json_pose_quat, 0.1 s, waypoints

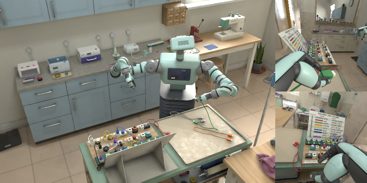R 434 -329 245, -1 50 -87, 100 0 -1, 16, tips 13 19 105, 13 59 106, 6 37 62. L 557 119 247, -52 -54 -66, -71 71 -2, 5, tips 13 -28 105, 13 -53 105, 6 -38 53. Base. Camera 2114 -62 1320, -83 -12 -55, -13 99 -2
{"right": {"position": [0.434, -0.329, 0.245], "rotation": [0.186, -0.683, -0.683, -0.181], "gripper": 0.016, "thumb": [0.013, 0.019, 0.105], "index": [0.013, 0.059, 0.106], "middle": [0.006, 0.037, 0.062]}, "left": {"position": [0.557, 0.119, 0.247], "rotation": [0.377, 0.346, -0.843, 0.164], "gripper": 0.005, "thumb": [0.013, -0.028, 0.105], "index": [0.013, -0.053, 0.105], "middle": [0.006, -0.038, 0.053]}, "base": [0.000, 0.000, 0.000]}

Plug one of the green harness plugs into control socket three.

{"right": {"position": [0.433, -0.328, 0.246], "rotation": [0.186, -0.682, -0.684, -0.180], "index": [0.013, 0.060, 0.106], "middle": [0.005, 0.036, 0.063]}, "left": {"position": [0.547, 0.131, 0.297], "rotation": [0.323, 0.350, -0.866, 0.151], "gripper": 0.000, "thumb": [0.015, -0.043, 0.099], "index": [0.015, -0.037, 0.100]}, "base": [0.000, 0.001, 0.000]}
